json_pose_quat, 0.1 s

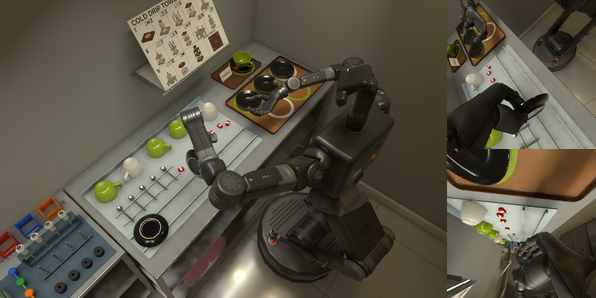R 485 32 177, 40 86 32, -25 44 -86, 31, tips 15 24 124, 21 70 125, 4 70 125, -13 70 122, -28 72 109. L 396 427 215, -5 49 -87, -8 87 49, 1, tips 16 -41 122, 22 -57 124, 6 -56 124, -10 -43 56, -22 -42 51. Base. Camera -204 837 1284, 43 -39 -81, -67 -74 0
{"right": {"position": [0.485, 0.032, 0.177], "rotation": [0.811, -0.531, 0.245, -0.006], "gripper": 0.031, "thumb": [0.015, 0.024, 0.124], "index": [0.021, 0.070, 0.125], "middle": [0.004, 0.070, 0.125], "ring": [-0.013, 0.070, 0.122], "little": [-0.028, 0.072, 0.109]}, "left": {"position": [0.396, 0.427, 0.215], "rotation": [0.016, 0.048, -0.966, -0.252], "gripper": 0.001, "thumb": [0.016, -0.041, 0.122], "index": [0.022, -0.057, 0.124], "middle": [0.006, -0.056, 0.124], "ring": [-0.010, -0.043, 0.056], "little": [-0.022, -0.042, 0.051]}, "base": [0.000, 0.000, 0.000]}

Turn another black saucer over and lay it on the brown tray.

{"right": {"position": [0.460, 0.056, 0.182], "rotation": [0.856, -0.459, 0.235, 0.008], "ring": [-0.013, 0.069, 0.121], "little": [-0.028, 0.071, 0.109]}, "left": {"position": [0.401, 0.376, 0.237], "rotation": [0.014, 0.039, -0.975, -0.216], "gripper": 0.000, "thumb": [0.016, -0.059, 0.114], "index": [0.021, -0.045, 0.119], "middle": [0.005, -0.045, 0.119], "ring": [-0.011, -0.043, 0.056]}}
